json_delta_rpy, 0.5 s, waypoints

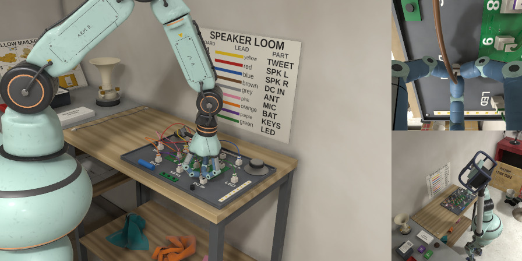R 349 -253 29, 0 9 -100, 86 -50 -4, 8, tips 0 -15 133, 11 7 133, -7 5 129. Base. Camera -412 -900 603, 69 61 -39, 67 -74 2

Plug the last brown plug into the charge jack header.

{"arm": {"position": {"x": 0.2, "y": -6.0, "z": 10.2}, "grip": 0.00, "thumb": {"thumb_x": 0.0, "thumb_y": 2.0, "thumb_z": -1.0}, "index": {"index_x": -4.0, "index_y": -4.0, "index_z": -3.0}, "middle": {"middle_x": -3.0, "middle_y": 1.0, "middle_z": 2.0}}, "base": {"forward": 0.0, "left": 0.2, "turn_left": 0.0}}
